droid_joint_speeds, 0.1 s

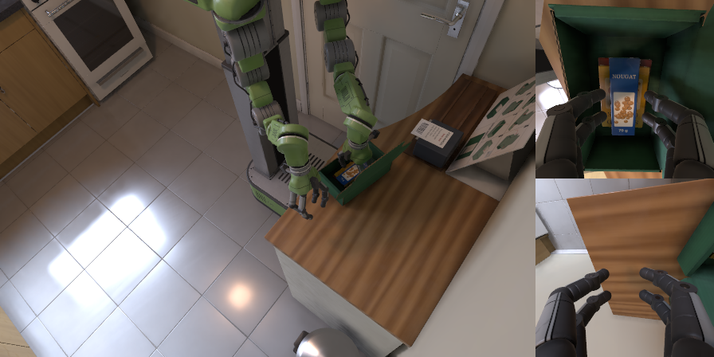R joints 28 -17 46 103 57 -143 -59, 441 -391 933, 33 -17 -93, 7 98 -16, 42, tips 18 -29 146, 18 29 147, -18 29 147, -18 -29 147. L joints -44 10 55 37 135 127 -14, 443 -155 849, 0 -1 -100, 97 -23 0, 53, tips 18 34 147, 18 -35 147, -18 -35 147, -18 35 147. Torso joints 693. Base. Camera 773 -762 1962, -42 31 -85, 75 64 -14

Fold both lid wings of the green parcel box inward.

[0.00, 0.00, 0.00, 0.00, 0.00, 0.00, 0.00, 0.67, 0.000, 0.000, 0.000, 0.000, 0.000, 0.000, 0.000, 0.000, 0.000, 0.000, 0.000, 0.000, 0.01, -0.23, 0.71, -0.06, -0.51, 0.63, -0.46, 0.58, 0.000, 0.000, 0.000, 0.000, 0.000, 0.000, 0.000, 0.000, 0.000, 0.000, 0.000, 0.000, 0.000, 0.000, 0.000, 0.00]
